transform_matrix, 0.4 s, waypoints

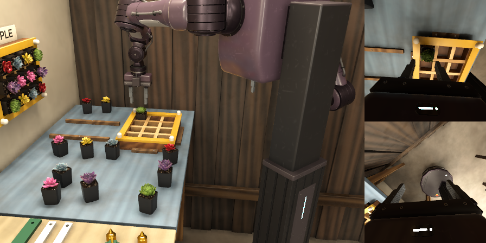R 276 -305 972, 0 0 -100, -93 -36 0, 110. L 595 145 921, -1 1 -100, -67 -75 0, 51. Base. Camera -611 787 1411, 74 -54 -40, -58 -81 2
right matrix: 0.363 -0.932 0.002 0.276 -0.932 -0.363 -0.003 -0.305 0.004 0.000 -1.000 0.972; gripper: 0.110
left matrix: 0.746 -0.666 -0.008 0.595 -0.666 -0.746 0.011 0.145 -0.013 -0.003 -1.000 0.921; gripper: 0.051
base: 0.000 0.000 0.000

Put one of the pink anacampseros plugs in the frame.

right matrix: 0.363 -0.932 0.002 0.277 -0.932 -0.363 -0.004 -0.304 0.004 -0.001 -1.000 0.972
left matrix: 0.589 -0.794 -0.150 0.570 -0.770 -0.608 0.193 0.300 -0.244 0.002 -0.970 0.930; gripper: 0.057
